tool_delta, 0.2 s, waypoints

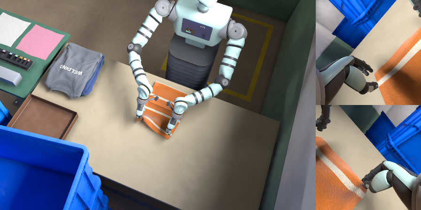R -22 1797 875, 0 100 0, -38 0 -93, 0, tips 13 36 103, 18 42 105, 4 33 102. L 160 1805 796, 0 100 0, 41 0 91, 29, tips 13 -18 104, 20 -59 107, 3 -61 106. Base. Camera 2671, 4 88 47, 100 -5 0

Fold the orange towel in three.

R500500500t504524487i496479488m500497498 L506495507500500503504t500501500i498497499m500499500 B500500500
